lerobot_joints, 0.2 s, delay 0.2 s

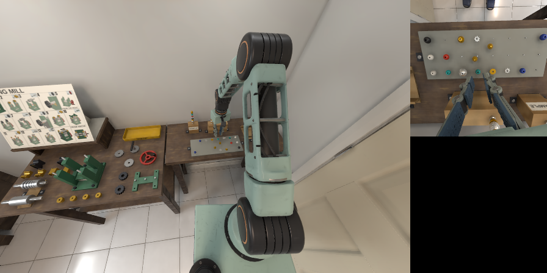R joints -1 46 5 97 -6 37 -11, 550 41 64, 1 0 -100, -34 94 0, 24. Torso joints 414. Base. Camera -5 134 734, 62 -1 -79, -2 -100 0
{"j1.pos": -0.6, "j2.pos": 46.2, "j3.pos": 5.2, "j4.pos": 97.1, "j5.pos": -6.1, "j6.pos": 36.6, "j7.pos": -11.0, "grip.pos": 17, "t1.pos": 414.3, "forward.pos": 0.0, "left.pos": 0.0, "turn_left.pos": 0.0}

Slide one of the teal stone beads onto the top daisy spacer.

{"j1.pos": -0.4, "j2.pos": 46.8, "j3.pos": 5.0, "j4.pos": 97.9, "j5.pos": -6.3, "j6.pos": 35.2, "j7.pos": -11.1, "grip.pos": 17, "t1.pos": 414.3, "forward.pos": 0.2, "left.pos": 0.0, "turn_left.pos": 0.0}
